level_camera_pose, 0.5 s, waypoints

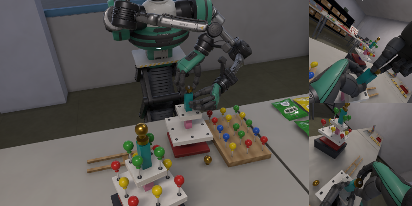R 100 472 787, 0 100 0, -92 -1 -38, 27, tips 14 24 125, 23 65 126, 6 66 124, -10 42 58, -22 41 52. L 113 536 789, -97 21 -16, -16 -1 99, 21, tips 15 -28 124, 24 -63 126, 7 -64 125, -10 -42 56, -22 -42 51. Base. Camera 754, -3 56 83, 100 6 0
R525618447500600500408499462027t500500500i500500500m500500500r500500500l500500500 L528634447403521484484499599021t500500500i500500500m500500500r500500500l500500500 B500500500

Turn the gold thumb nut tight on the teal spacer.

R525618447500600500492500400034t502498500i500505500m500505501r500499505l500499504 L528634447404521484484500599006t502479493i498514496m499509497l501501501
